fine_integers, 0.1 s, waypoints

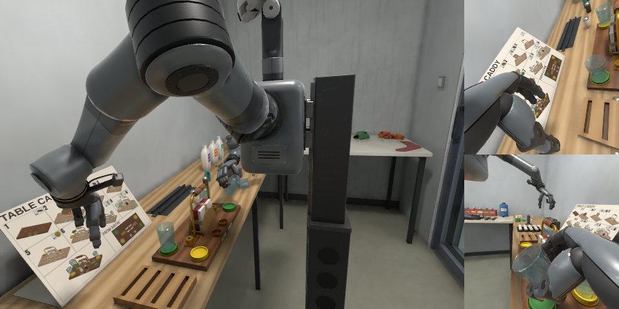R 265 -201 136, -37 58 -72, 50 78 37, 46, tips 18 15 124, 26 78 125, 6 77 125, -15 72 121. L 439 348 229, -1 0 -100, -71 71 0, 72, tips 17 -2 123, 28 -90 125, 6 -91 124, -13 -40 66. Base. Camera -45 722 545, 30 -91 -27, -95 -29 -6
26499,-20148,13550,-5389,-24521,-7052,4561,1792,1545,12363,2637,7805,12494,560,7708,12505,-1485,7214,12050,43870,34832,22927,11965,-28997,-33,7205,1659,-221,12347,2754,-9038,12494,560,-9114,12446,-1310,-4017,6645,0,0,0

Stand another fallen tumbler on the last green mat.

26369,-19097,13739,-8256,-21986,-7692,3141,1975,3551,12045,2536,6684,12353,560,7026,12364,-1491,7003,12006,43907,34772,22903,11874,-28998,-69,7258,1674,-167,12344,2770,-8954,12494,560,-9152,12503,-1330,-4015,6655,-6,0,-1
